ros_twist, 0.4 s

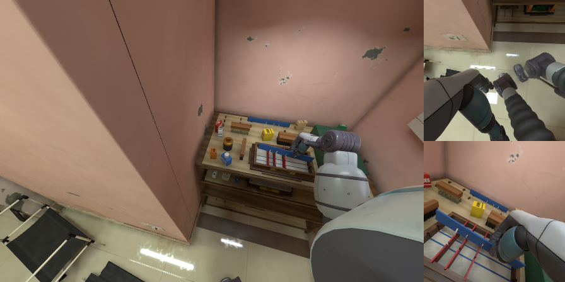R 454 -592 857, 5 12 -99, 83 -56 -2, 0, tips 21 49 153, 33 68 154, 9 68 154. L 74 144 673, -78 -5 -63, -63 -3 78, 119, tips 21 14 152, 30 -130 154, 6 -130 154. Base. Camera 169 -28 1476, 62 -24 -75, -36 -93 0

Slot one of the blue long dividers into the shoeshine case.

right_twist: {linear: {x: -0.002, y: 0.004, z: -0.013}, angular: {x: -0.12, y: 0.03, z: 0.00}}
right_gripper: {position: 0.000}
right_thumb: {thumb_x: 0.000, thumb_y: 0.000, thumb_z: 0.000}
right_index: {index_x: 0.000, index_y: 0.000, index_z: 0.000}
right_middle: {middle_x: 0.000, middle_y: 0.000, middle_z: 0.000}
left_twist: {linear: {x: 0.000, y: 0.000, z: 0.000}, angular: {x: 0.00, y: 0.00, z: 0.00}}
left_gripper: {position: 0.119}
left_thumb: {thumb_x: 0.000, thumb_y: 0.000, thumb_z: 0.000}
left_index: {index_x: 0.000, index_y: 0.000, index_z: 0.000}
left_middle: {middle_x: 0.000, middle_y: 0.000, middle_z: 0.000}
cmd_vel: {linear: {x: 0.000, y: 0.000}, angular: {z: 0.000}}
